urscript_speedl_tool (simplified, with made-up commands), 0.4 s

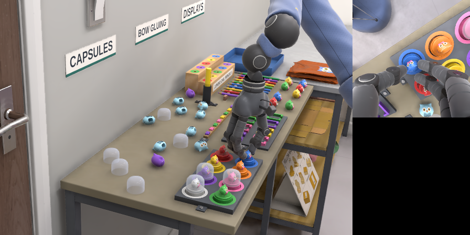R 227 621 1324, -1 100 -1, -85 -1 -53, 17, tips 0 -20 176, 15 22 178, -15 18 177. Base. Camera 1452, 2 37 93, 100 -5 0

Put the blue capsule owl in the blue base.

speedl(in_tool([0.000, 0.000, 0.000, 0.00, 0.00, 0.00]), a=5)
rq_move(226)
set_thumb([0.000, -0.008, 0.002])
set_index([0.000, 0.008, 0.002])
set_middle([0.000, 0.000, 0.000])
set_base([0.000, 0.000, 0.000])
